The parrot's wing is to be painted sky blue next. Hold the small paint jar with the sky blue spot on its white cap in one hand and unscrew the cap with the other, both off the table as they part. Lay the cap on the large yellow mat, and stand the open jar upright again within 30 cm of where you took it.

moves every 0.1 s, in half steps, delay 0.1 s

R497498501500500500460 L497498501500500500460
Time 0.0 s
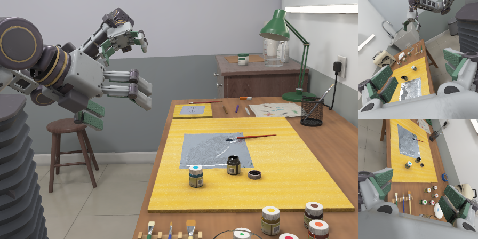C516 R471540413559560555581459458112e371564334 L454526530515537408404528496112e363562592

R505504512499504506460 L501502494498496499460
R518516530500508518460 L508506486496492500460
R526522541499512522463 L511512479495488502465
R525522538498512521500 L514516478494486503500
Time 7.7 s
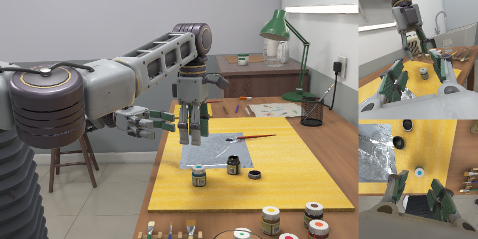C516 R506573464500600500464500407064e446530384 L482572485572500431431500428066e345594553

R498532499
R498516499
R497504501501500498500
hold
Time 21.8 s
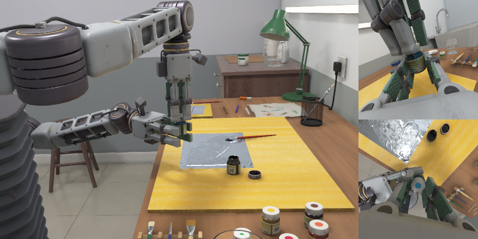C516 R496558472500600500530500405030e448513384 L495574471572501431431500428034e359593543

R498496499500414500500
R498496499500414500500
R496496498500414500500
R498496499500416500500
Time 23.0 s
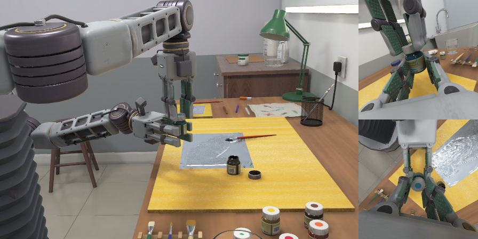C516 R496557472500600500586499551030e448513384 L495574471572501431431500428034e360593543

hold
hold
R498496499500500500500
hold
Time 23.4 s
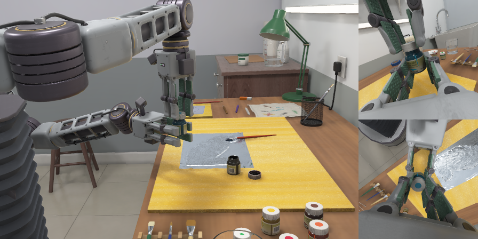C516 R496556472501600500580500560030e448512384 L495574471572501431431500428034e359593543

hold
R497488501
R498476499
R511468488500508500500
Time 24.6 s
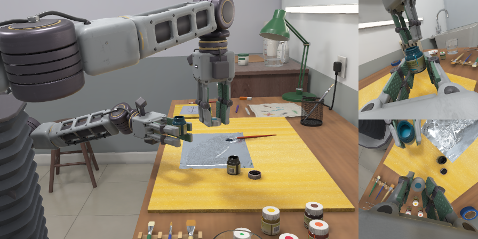C516 R518558452500600500596500528030e448512381 L495574471572501431431500428034e359593543

R520604484499534497500
R508604493501534498500
R502598496501534498500
R498584499501534498500
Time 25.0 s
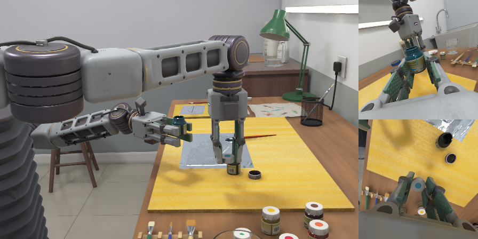C516 R523580448500600500600500503030e447520381 L495574471572501431431500428034e359593543

R497570501500534500500
R497550501500530500500
R496536503501526498500
R496522503501516498500
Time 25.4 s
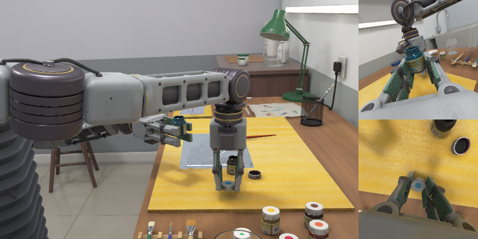C516 R524596447500600500598500479030e447527383 L495574471572500431431500428034e359593543

R497510501
R497502501
hold
hold
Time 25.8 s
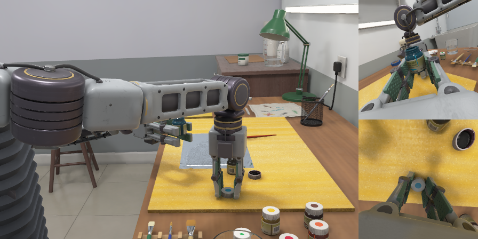C516 R524599447501600500596500472030e446529383 L495573471572500431431500428034e359593543

R497498501500500500523
hold
hold
hold
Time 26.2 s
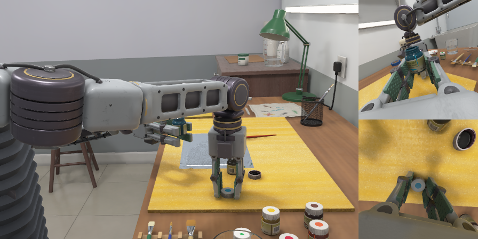C516 R523599447501600500596499472040e446529383 L495574471572500431431500428034e359593543

hold
hold
R497488501501504498500
R499466502504512493500
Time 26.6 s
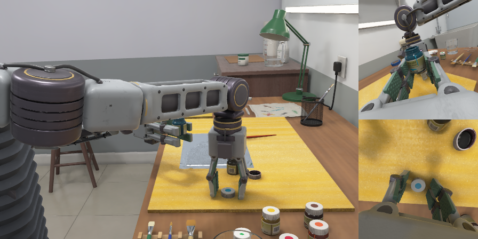C516 R523599447501600500596499472053e446529383 L495574471572500431431500428034e359593543

R499440502507520488500
R497410501508526484500e496466464
R496394503511530483500e494458460
R494386506514530482500e491462461
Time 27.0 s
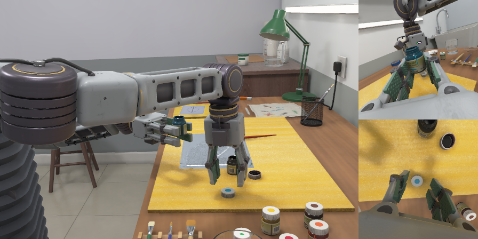C516 R524591448507600503592495462053e445525376 L495574471572500431431500428034e359593543

R488388510514530482500
R482388517515530485500
R472396528516530486500
R456408540517530484500
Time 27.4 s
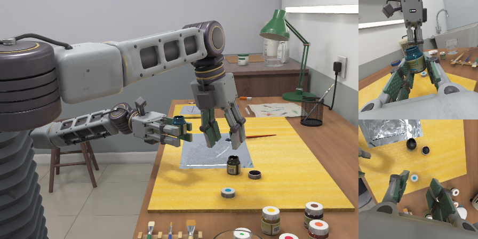C516 R522565449523597510578488439053e443517368 L495574471572500431431500428034e359593543

R443424551517530484500
R430444563519530485500
R426466567521530486500
R427488565523528487500
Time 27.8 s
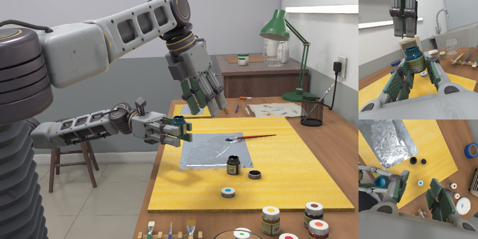C516 R511549460537591517562489422053e441514364 L495574471572500431431500428034e359593543

R436504557522526489500
R453516541521522491500
R473516524515516492500
R488508510508508498500
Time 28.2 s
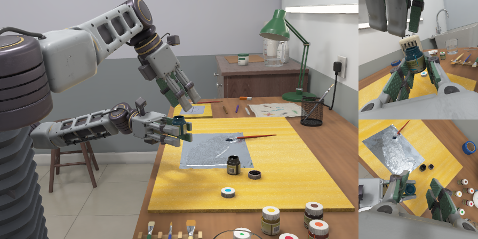C516 R498549471549584522545497411053e441517364 L495574471572500431431500428034e359593543

R494500503
hold
hold
R500514504
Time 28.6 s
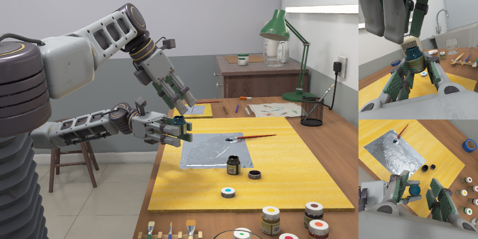C516 R497551473551583523542500409053e441518364 L495574471572500431431500428034e359593543

R501530507
R501530507
R499518506
R496506503
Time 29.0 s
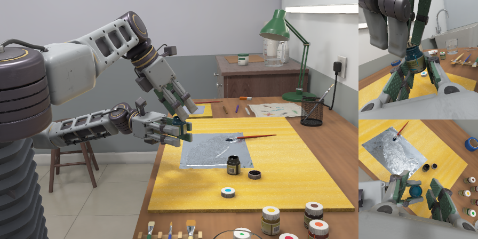C516 R497556473550583523542500409053e441520364 L495574471572500431431500428034e359593543

hold
R497496501
R497496501500500500466
hold
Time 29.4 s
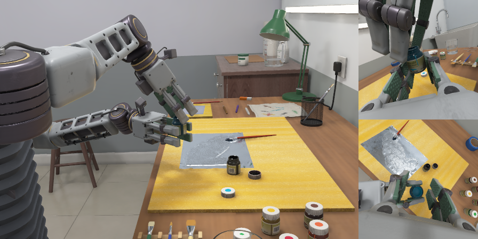C516 R497557474551583523542500409053e441520364 L495574471572500431431500428034e359593543

hold
hold
hold
hold
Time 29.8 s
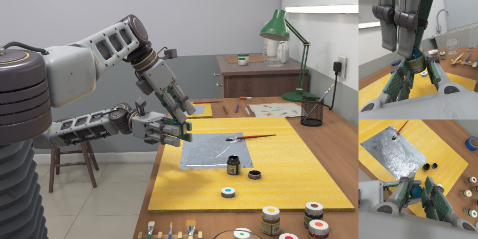C516 R497557473551583523542500409027e441520364 L495574472572500431431500428034e359593543

hold
R497496505501500498490
hold
hold
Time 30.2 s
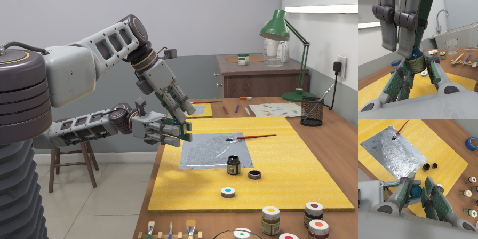C516 R497557473551583523542500409026e441520364 L495574472572500431431500428034e359593543

hold
R496498503
hold
hold
